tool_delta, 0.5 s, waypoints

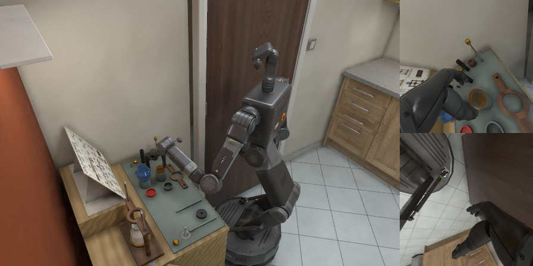R 361 1338 1554, 90 42 -8, -32 80 51, 96, tips 15 -12 123, 21 106 124, 4 106 125, -13 107 122, -28 104 102. L -225 1135 1259, 0 100 0, 63 0 -77, 72, tips 15 -3 124, 24 -90 126, 6 -91 125, -10 -40 66, -21 -39 60. Base. Camera 2055, 0 59 80, 100 0 0

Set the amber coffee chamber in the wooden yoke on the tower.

L499501530500500500491t500494501i500502500m500503500r500500500l500500499 B500500500
